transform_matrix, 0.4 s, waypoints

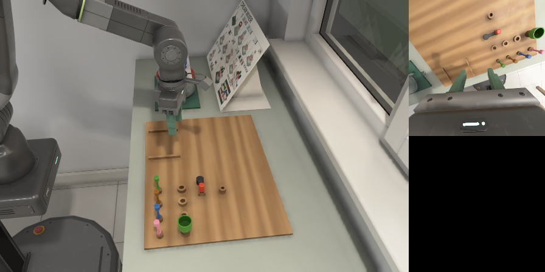R 555 -41 187, 0 0 -100, -30 -95 0, 50. Base. Camera 541 -761 773, 10 74 -66, 99 -12 0
matrix: 0.953 -0.304 0.004 0.555 -0.304 -0.953 0.004 -0.041 0.003 -0.005 -1.000 0.187; gripper: 0.050
base: 0.000 0.000 0.000

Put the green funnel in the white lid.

matrix: 0.997 -0.081 0.003 0.557 -0.081 -0.997 -0.001 -0.188 0.003 0.001 -1.000 0.152
